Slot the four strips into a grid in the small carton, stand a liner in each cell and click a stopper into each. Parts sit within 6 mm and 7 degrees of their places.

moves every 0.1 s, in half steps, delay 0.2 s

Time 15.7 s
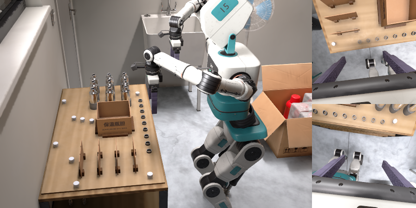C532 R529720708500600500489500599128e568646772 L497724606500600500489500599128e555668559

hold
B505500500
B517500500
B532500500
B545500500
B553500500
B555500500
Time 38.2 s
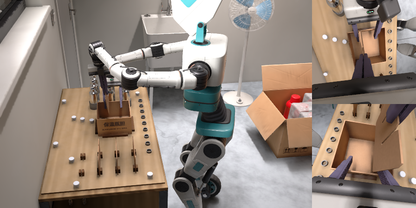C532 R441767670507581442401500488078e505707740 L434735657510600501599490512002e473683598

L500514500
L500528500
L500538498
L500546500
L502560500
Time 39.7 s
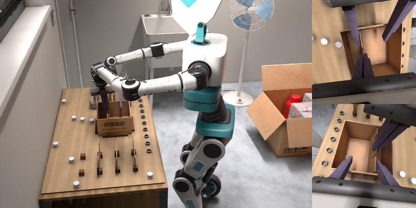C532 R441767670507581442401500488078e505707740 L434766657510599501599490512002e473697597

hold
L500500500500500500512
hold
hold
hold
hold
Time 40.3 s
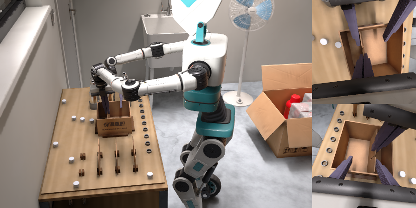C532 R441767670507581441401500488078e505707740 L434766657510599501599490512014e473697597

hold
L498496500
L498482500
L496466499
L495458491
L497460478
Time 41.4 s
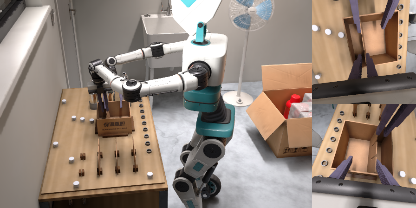C532 R440767670507581441401500488078e505707740 L433756641508600501599492512014e476693583

L499498399498500502500
L499498399498500502500
L499498399499500504500
L501498399
L501498399498500502500
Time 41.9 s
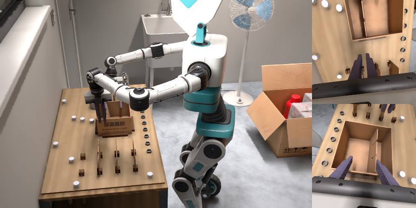C532 R440766670507581441401500488078e505707740 L432755611504600501599496512014e486692563

L499498399498500502500
L499498399499500504500e543490454
L499498399
L500500405500500502500
L499514426500500502500
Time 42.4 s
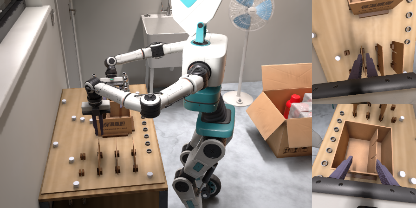C532 R441767670507581441401500488078e505706740 L432755583502600500599498512014e497690550

L500528450498500502500
L501538474
L499542490
L500542498
L500534502
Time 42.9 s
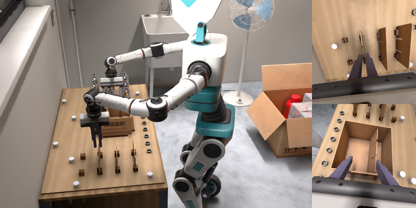C532 R441767670507581442401500488078e505707740 L432764573501600500599499512014e502692546

L500518502
hold
hold
L500500500500500500486
hold
hold
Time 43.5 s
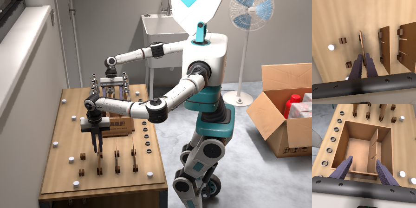C532 R440767671507581442401500488078e505707740 L432767574501600500599499512014e502694546

hold
L500498500
L500482500
L500462502
L500442512
L499430522
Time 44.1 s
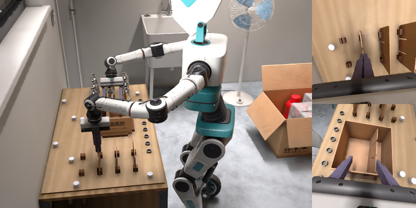C532 R440767670507581442401500488078e505707740 L432763574501600500599499512002e502693546

L499424540500500500500e485476510
L499422557
L505426568
L514438579500500502500
L525458586501500504500
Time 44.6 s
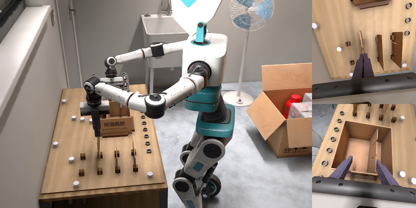C532 R441767670507581441401500488078e505707739 L432745584500600500599500512002e497687550

L534476590501500504500
L540488594501500504500
L542496593501500504500e479494523
L542498593501500504500e475492527
L542498593501500504500e472492534
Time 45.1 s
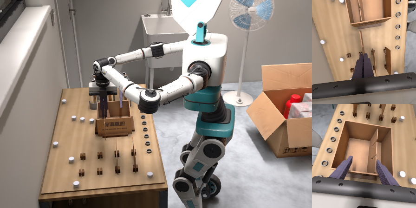C532 R440767670507581442401500488078e505706739 L441736608496600499599504512002e492686555

L538498596501500504500
L533496599501500504500
L523496600501500504500
L513498601
L502500598
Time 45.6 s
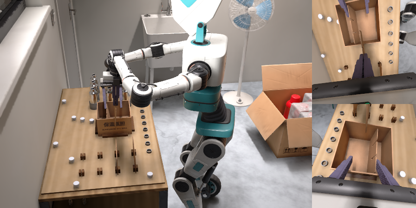C532 R441767670507581442401500488078e505707740 L451735635491600499599509512002e482684569

L495500589
L494500567e481488557
L495500543e489488540
L497498521e496500515
L499500506e499502504
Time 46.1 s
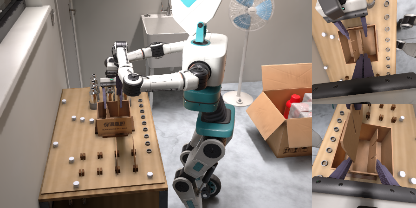C532 R441767671507581442401500488078e505707740 L451735658491600498599509512002e475682587

hold
hold
L500514500
L498528500
L500538498
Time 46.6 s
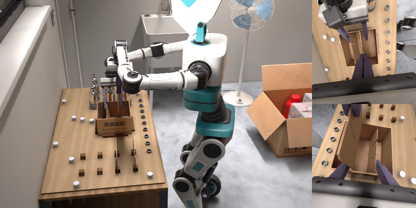C532 R441767671507581441401500488078e505707740 L451736659490600499599510512002e475683588

L500546498
L500560500500500502500
L500572502
L500574500
L500568500
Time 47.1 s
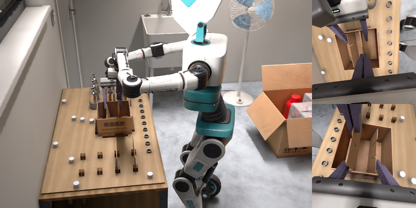C532 R441767670507581442401500488078e505707740 L451751659490599499599510512002e475690587

L500552500
L500536500
L500526500
L500520500
L500512500
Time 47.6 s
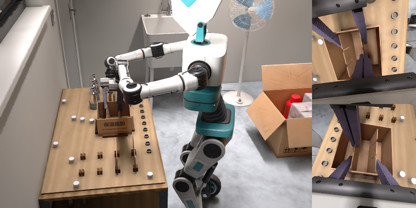C532 R441767670507581442401500488078e505707740 L451764659490599499599510512002e475697587

hold
hold
hold
L500500500500500500512
hold
hold
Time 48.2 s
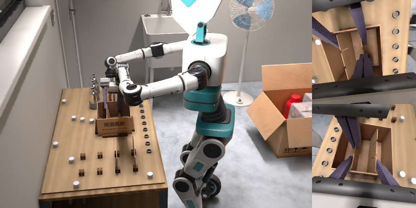C532 R440767670507581442401500488078e505707740 L451766659490599499599510512002e475698586

hold
L502490500e498488500
L502472500
L503460496
L504456487
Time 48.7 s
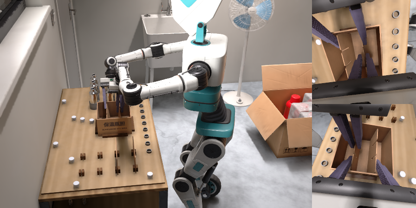C532 R441767670507581442401500488078e505707740 L451762659490599499599510512014e475695586

L504466465500500498500
L504482439499500496500
L503496417
L502500405499500496500
L501498399499500496500
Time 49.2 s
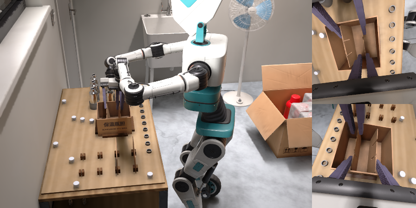C532 R440767670507581441401500488078e505707740 L452756644491600499599509512014e479693575

L501498399499500496500e550490421
L503498399499500496500
L503498401499500496500
L503498401499500496500
L501498399499500496500
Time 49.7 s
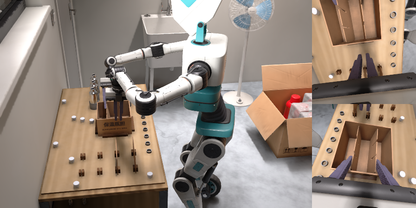C532 R441767670507581441401500488078e505707740 L453755616495600500599505512014e493691554

L501498399499500496500
L501498399499500496500
L501498399499500496500
L501500401499500496500
L503506415
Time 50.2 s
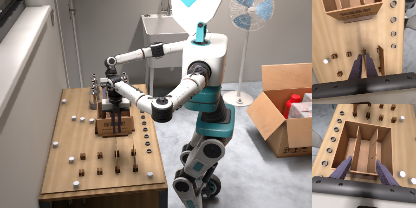C532 R441767670507581441401500488078e505707740 L453755591498600500599502512014e510690540

L502520437500500498500
L501534462
L500542482
L499542496
L498538502
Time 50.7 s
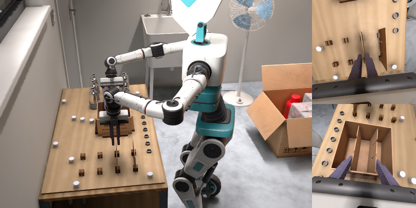C532 R441767670507581441401500488078e505707740 L453762576500600501599500512014e518690536

L498526500
L500512500
hold
hold
hold
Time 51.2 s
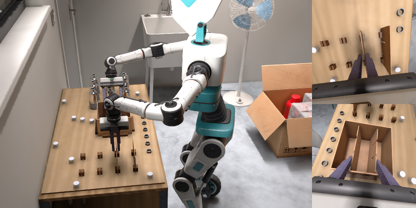C532 R440767670507581442401500488078e505707740 L453767576500600500599500512014e517691537

L500500500500500500486
hold
hold
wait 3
L500488500
L500470500
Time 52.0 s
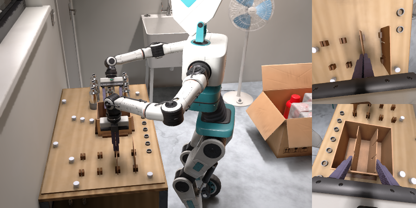C532 R441767670507581441401500488078e505707740 L453767576500600500599500512002e517691537

L499448504500498500500
L497430510500494500500
L497416521500488500500
Re500502500 L498408531500482498500e475484511
L495416543498474498500
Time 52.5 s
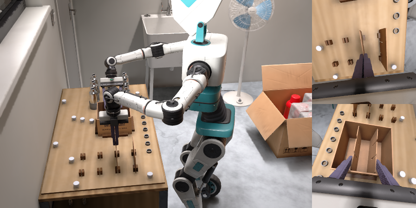C532 R441767670507581442401500488078e505707740 L453754578499600500599500515002e516689537

L493436553500468498500
L493462557500466498500
L491482560500464500500
L492494562500464500500
L492498562502464500500
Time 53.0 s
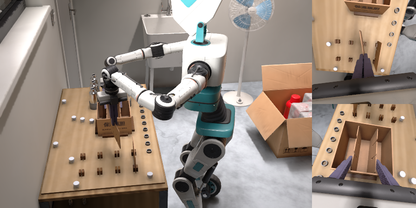C532 R441767670507581442401500488078e505707740 L451737591500600500591500541002e505686544

L491498560502462500500
L491500560500462500500
L492500562500462500500
L492500562500464502500e466492535
L492498562502464502500
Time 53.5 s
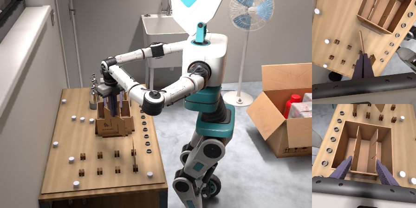C532 R441767670507581442401500488078e505707740 L449736609501600500568500573002e494686553

L492498562502462500500
L491500560500462500500
L491500560500464500500
L491498560502464500500
L492498562502462500500
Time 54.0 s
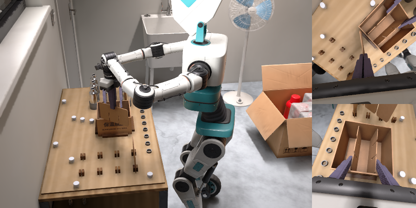C532 R440767670507581442401500488078e505707739 L447736624500600500542500591002e485685564

L490498562500462502500
L489500560500464502500e476492547
L491500558500464500500e478488549
L493498555500466500500
L494498547500472500500
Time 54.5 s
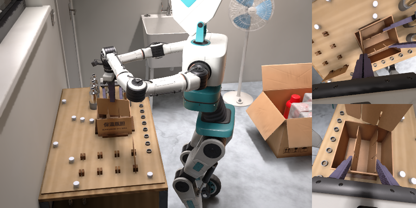C532 R441767670507581442401500488078e505707740 L444736641500600500508500600002e478683577

L496498535502480502500
L496500519502488502500
L499500506
hold
L500500500500500500500
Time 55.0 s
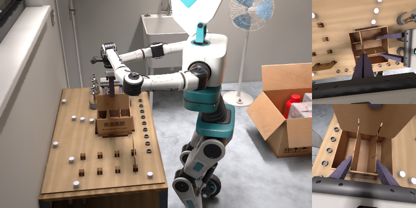C532 R440767670507581442401500488078e505707740 L443735650500600501488499599002e476682584

hold
L500508500
L500520500
L500530498
L500534498
L500538500
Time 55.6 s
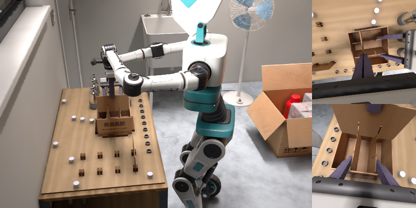C532 R441767670507581441401500488078e505707740 L443740650500600500488500599002e476684584

L500546500
L500548500
L500546500
L500540500
L500534500
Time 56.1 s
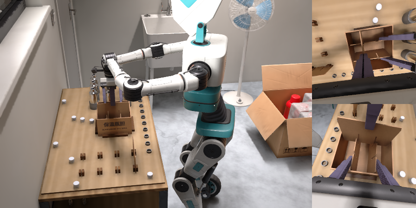C532 R441767670507581442401500488078e505707740 L443752650500600500488500599002e476690583

L500522500
hold
hold
L500500500
hold
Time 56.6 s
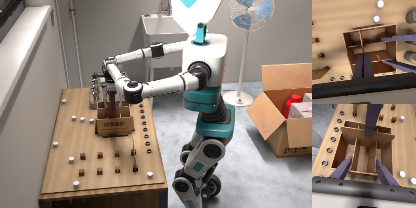C532 R441767670507581442401500488078e505707740 L443756650500600500488500599002e476692582

L500508500
L500522500
L500532500e499506504
L500536500
L500544500
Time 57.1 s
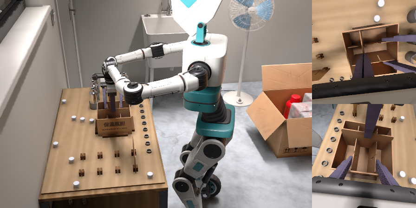C532 R441766670507581442401500488078e505707740 L443759650499600500488500599002e476693583

L500544498
L500516500
hold
hold
L500500500500500498500
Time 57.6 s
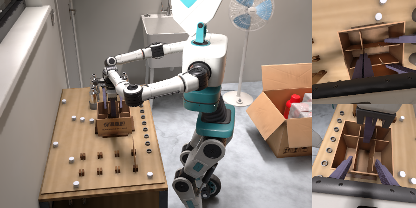C532 R441767670507581441401500488078e505707740 L443766650499600500488500599002e476696583

hold
hold
L500502500500500500518
hold
hold
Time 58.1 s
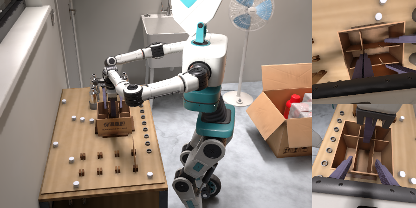C532 R441767670507581442401500488078e505707740 L443766650499600500488500599002e476696583

hold
hold
hold
L500498500
R501486504 L500482500
R501468508 L500464500
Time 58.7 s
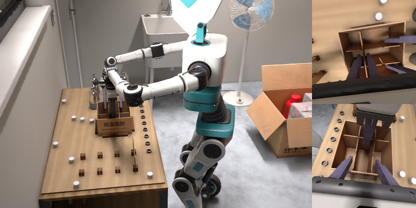C532 R441767670507581441401500488078e505707740 L443766650500600500488500599020e476696583

R500454512 L503456494500504500500
R500450516 L508460483500510498500
R504444528e502470530 L514472468500520498500
R511438541e508466545 L520488455500528500500
R518438560502502500500 L525496446500534500500
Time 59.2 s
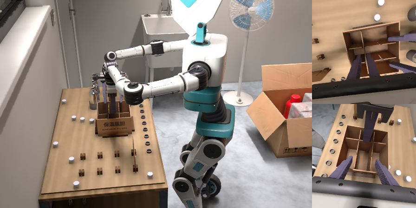C532 R441755675507581441401500488078e505702745 L445756647500600500496500600020e477692579

R525440573502506498500 L525500442500536500500
R528452577504514498500 L525500440500538500500
R529466571508526497500 L527500440498538498500
R526480561510532497500 L527500442498536498500
R523490552512534496500 L527498442500536500500
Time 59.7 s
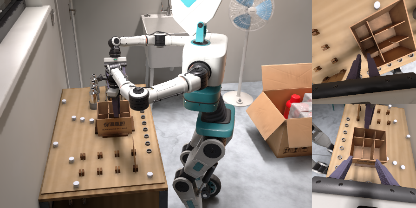C532 R447740693500583444400501500078e513696765 L452756631500600500530500595020e486692563

R522498546512534496500e537482550 L527498440500538500500
R521500542512534496500e536482544 L527498440500538498500
R521500542509534495500e533480538 L525500440498536498500
R521500542509534495500e530482532 L525500440498536500500e547488458
R519500540512532496500 L527498440500538500500
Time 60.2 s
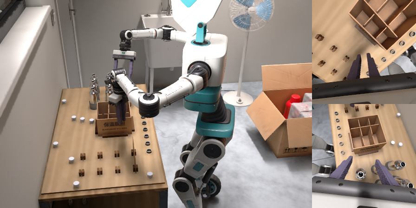C532 R454739706486588455406502533078e523691779 L459756615500600500561500579020e497691550

R519500536510530497500 L527496442500538500500
R516502528508524497500 L527500440498538498500
R511500521506516497500 L525500440498538498500
R505500511504508499500 L527500440500538500500
L527498440500536500500
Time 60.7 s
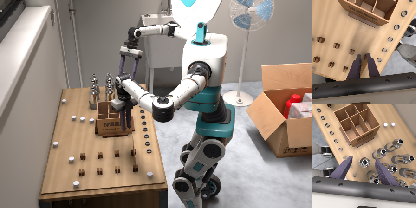C532 R458739714479592466416500555078e530688785 L465755600500600500583500555020e512689539

L527498442500536500500
L525500442500538500500
L522508449498534500500
L519518457498528498500
L513534472500518498500
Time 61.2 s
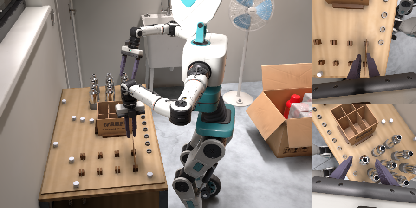C532 R458739715478592468418500557078e530688785 L473755583499600500598501521020e529687532

L504546487
L501544496
L500538500
L500524500
hold
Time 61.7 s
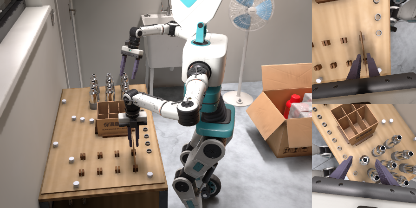C532 R458739715478592468417500556078e530688785 L475766579500600500599500513020e532687532

hold
L500500500500502500480
hold
hold
hold
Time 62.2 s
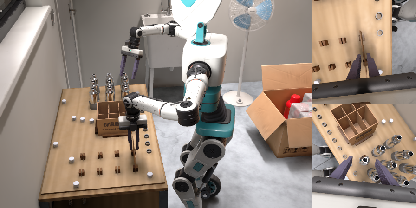C532 R458739715478592468417500556078e530688785 L474767579500600500599500512020e532687532

hold
hold
hold
R507500507500506498500 L500484500
R516502518501512496500 L500464502
R528502533501520494500 L499442506500496500500
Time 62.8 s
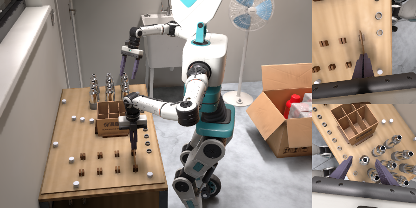C532 R458739715478592468418500557078e530688785 L475767579500600500599500512002e532687532

R536504544501528492500 L498426512500492500500
R543504549501532490500 L497412523500486500500
R545504553503534490500 L494406535500480500500
R545504553503536490500 L488420550500474498500
R547506552503534490500 L482444561500468498500
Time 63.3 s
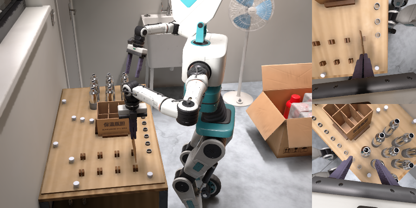C532 R469740727477594475436505577078e541688792 L474745584499600500598501522002e528687532

R545506553503534490500 L474468568500464500500e424494534
R545504553503534490500 L471486572500464500500e426492538
R547504550501534490500 L471496572500464500500e429490541
R547506552500534488500 L471500572500462500500e431498543
R547506552502534488500 L471500572500462502500e435500547
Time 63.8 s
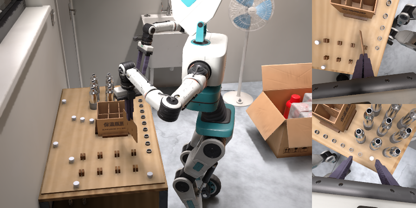C532 R482741742479597484466508594078e554687798 L467737602500600499585500552002e508685542

R547506550503534490500 L471500572502464502500e442498548
R549504550503534490500 L471500572502464500500e444494552
R549504552503534490500 L471498572500462500500
R547504552503534490500 L469498571500462502500
R547504550503534490500 L471500570500462502500
